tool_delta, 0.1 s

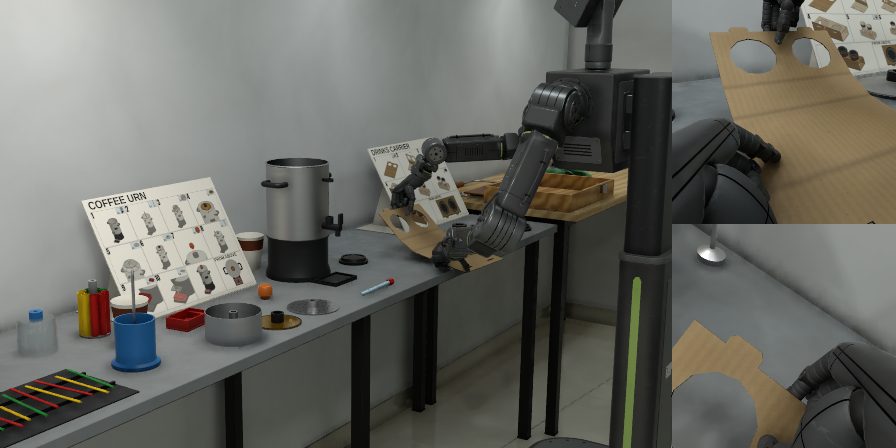R 197 531 2738, 1 96 -29, -84 16 52, 6, tips 14 27 102, 14 54 103, 5 37 59, -8 34 53, -17 33 48. L 320 630 2532, 36 73 58, 71 19 -68, 57, tips 14 6 103, 14 -89 104, 5 -36 63, -8 -34 56, -18 -33 50. Base. Camera 641, 0 20 98, 100 0 0

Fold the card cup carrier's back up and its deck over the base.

R502487498496500499511t499491502i498508503m500500502r500500502l500500502 L497500503488500489499t498500500i499501500m500500500r500500500l500500500 B500500500
